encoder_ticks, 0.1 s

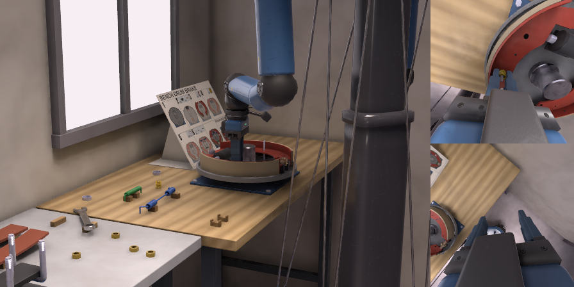R joints 31 -2 130 13 -105 -25, 427 -370 1093, 42 0 -91, 0 -100 0, 69. L joints -8 -19 108 0 -90 56, 312 184 876, -1 0 -100, 74 -67 -1, 16. Torso joints 830. Base. Camera -1552 1109 1412, 89 -41 -23, -42 -91 0
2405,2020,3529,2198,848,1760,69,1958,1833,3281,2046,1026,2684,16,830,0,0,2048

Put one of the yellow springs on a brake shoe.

2406,2020,3529,2198,847,1760,69,1957,1834,3280,2046,1024,2684,26,830,0,0,2048
